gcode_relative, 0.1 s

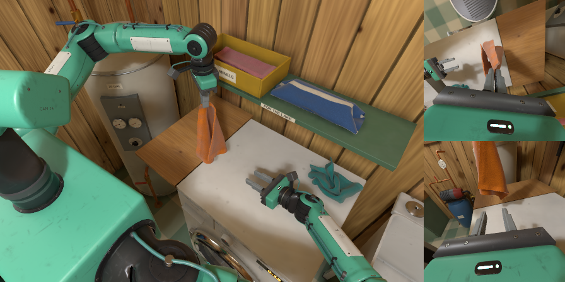R 508 -221 171, 20 95 -24, 98 -20 0, 36. L 542 -3 392, 1 1 -100, 59 81 1, 4. Base. Camera 52 -377 899, 54 39 -75, 56 -83 -3

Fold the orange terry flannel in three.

T1 G91 G1 X0.4 Y0.8 Z-0.3 A0.2 B0.0 C-0.3 S36.0
T2 G91 G1 X0.4 Y0.4 Z0.5 A0.0 B0.0 C3.1 S4.4
